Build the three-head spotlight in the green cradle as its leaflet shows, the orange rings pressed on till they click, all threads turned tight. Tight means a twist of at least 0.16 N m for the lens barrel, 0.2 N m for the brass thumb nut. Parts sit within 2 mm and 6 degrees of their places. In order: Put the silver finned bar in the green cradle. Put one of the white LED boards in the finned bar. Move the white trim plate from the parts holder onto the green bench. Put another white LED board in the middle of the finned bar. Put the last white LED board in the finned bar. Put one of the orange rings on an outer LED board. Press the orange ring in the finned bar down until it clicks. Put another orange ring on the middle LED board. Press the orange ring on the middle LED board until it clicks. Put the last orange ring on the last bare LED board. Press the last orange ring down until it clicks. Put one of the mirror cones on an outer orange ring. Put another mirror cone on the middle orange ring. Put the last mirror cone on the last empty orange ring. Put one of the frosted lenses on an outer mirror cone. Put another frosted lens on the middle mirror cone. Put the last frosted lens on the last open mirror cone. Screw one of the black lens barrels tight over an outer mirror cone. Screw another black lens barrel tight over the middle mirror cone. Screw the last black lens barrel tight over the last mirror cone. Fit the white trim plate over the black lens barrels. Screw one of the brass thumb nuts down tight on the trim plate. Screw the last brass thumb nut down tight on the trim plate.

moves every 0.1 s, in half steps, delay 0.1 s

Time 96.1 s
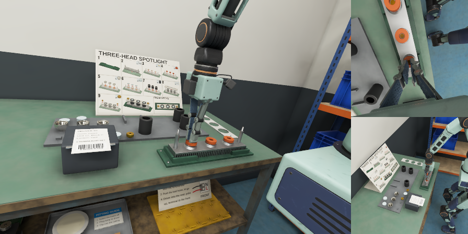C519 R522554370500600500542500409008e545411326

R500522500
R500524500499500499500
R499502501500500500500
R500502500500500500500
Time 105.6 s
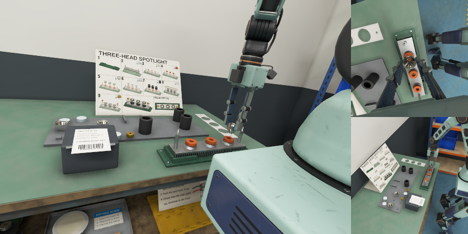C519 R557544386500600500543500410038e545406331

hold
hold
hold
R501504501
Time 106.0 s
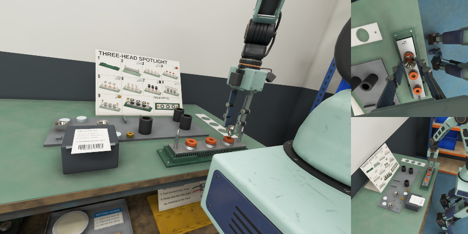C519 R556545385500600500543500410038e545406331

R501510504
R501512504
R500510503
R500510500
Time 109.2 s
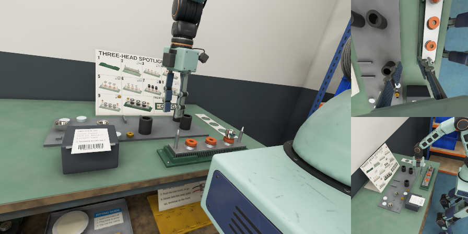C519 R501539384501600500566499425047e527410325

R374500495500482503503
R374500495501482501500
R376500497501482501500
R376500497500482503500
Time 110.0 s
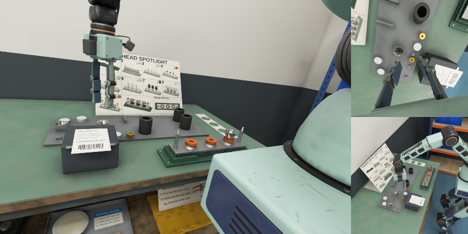C519 R446539381501600500584499445050e501428328

R381508497500484503500
R407532498501488501500
R436556498501490501500
R469560501
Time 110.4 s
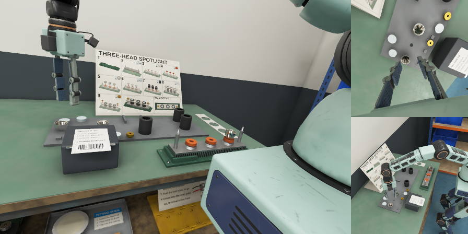C519 R421542380501600500590499456050e489446331

R491550502
R501528501
hold
hold
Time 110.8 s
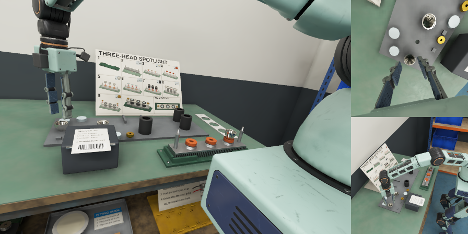C519 R417552380501600500591499458050e485454333

R500498503
hold
R500504500
R501516499
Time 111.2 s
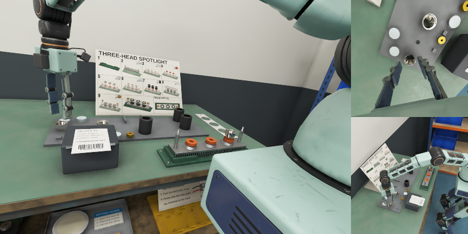C519 R417552380500600500591500458050e486454333

R500530497
R499538499
R499534499
R500520500
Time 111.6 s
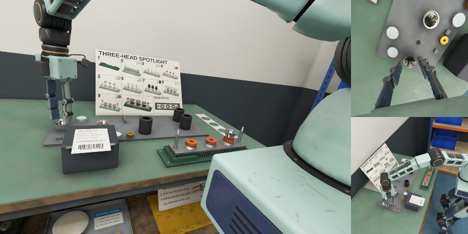C519 R417558380500600500591500458050e485457333

hold
hold
R500500500500500500482
hold
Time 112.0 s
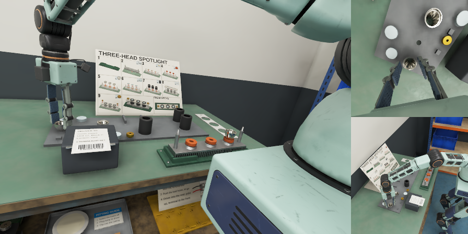C519 R417561380500600500591500458050e484458333

hold
hold
hold
hold
R500476500500500500494
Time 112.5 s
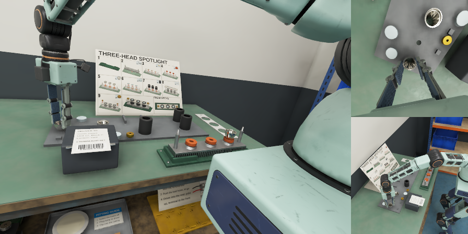C519 R417561380500600500591500458038e484458333

R500450500
R500420500
R506406500
R524406500500504500500
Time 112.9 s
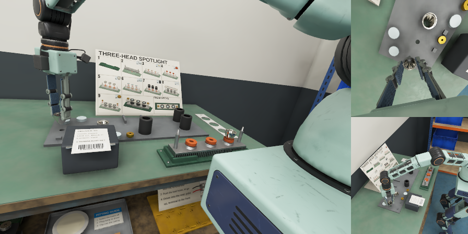C519 R417553380500600500591500458038e486453332

R551424500500508500500
R584454500499514499500
R610484500499518499500
R620498499499520499500
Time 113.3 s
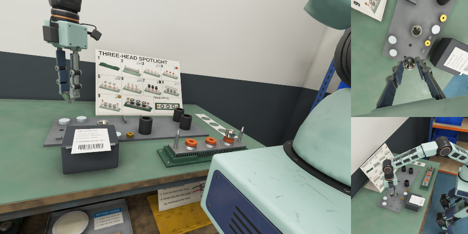C519 R425535380499600501589501454038e494436329

R625498497499520499500
R622500497499520499500
R622500497499520499500
R622500497500520497500
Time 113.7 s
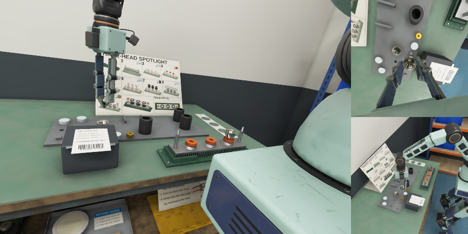C519 R455534380499600500580501439038e509420325

R622500497500518497500
R622500497499520499500
R622500497499520499500
R622500497499520499500
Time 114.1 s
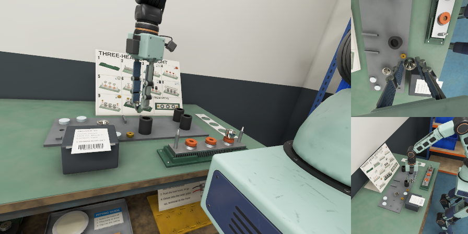C519 R482534379499600501570501428038e522410322

R620500499497520497500
R623500499497520497500
R622500497500520497500
R622500497501520499500
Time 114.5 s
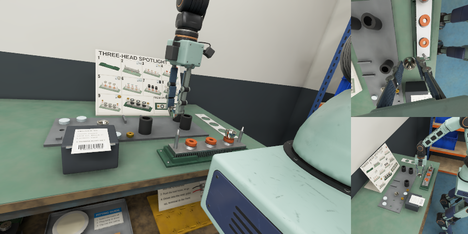C519 R509534379499600500558500418038e535405320

R619502497499518499500
R598520498499516499500
R575538499500512497500
R541546501500506497500
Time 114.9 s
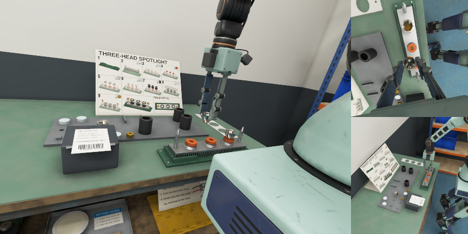C519 R532535379498600500547501412038e544402319

R516544499
R501526501e479510519
hold
hold
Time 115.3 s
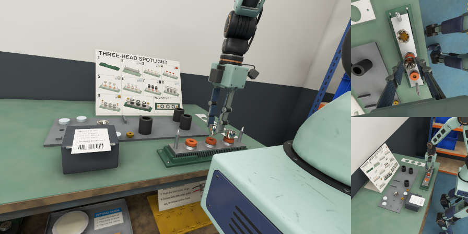C519 R540545379500600500543500410038e540405326

R500500500500502500500
hold
hold
hold
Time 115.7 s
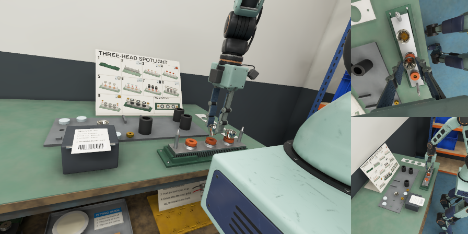C519 R540545379500600500542500409038e540405325

R501504499
R500508497
R500512497
R500512497
R500510497
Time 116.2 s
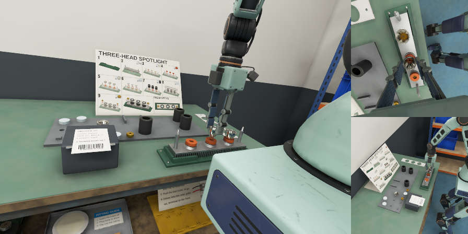C519 R540546379500600500542500409038e539406327

R500510497
R500512500
R500512500
R500512500
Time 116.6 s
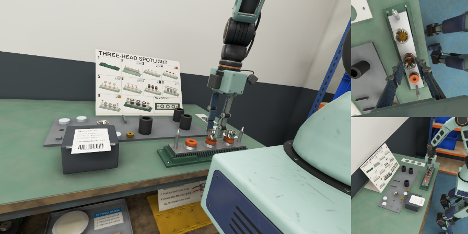C519 R540549378500600500542500409038e539407328

R500510500
R500500500
hold
hold
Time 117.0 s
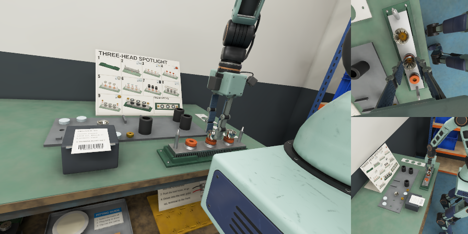C519 R540550378500600500542500409038e538407329

hold
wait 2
R500500500500500500510
R500500500500500500509
hold
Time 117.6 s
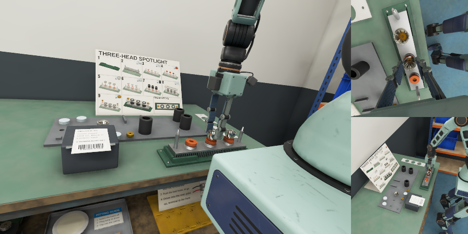C519 R540550378500600500542500409041e538407329

hold
hold
hold
R500476500
R494454503
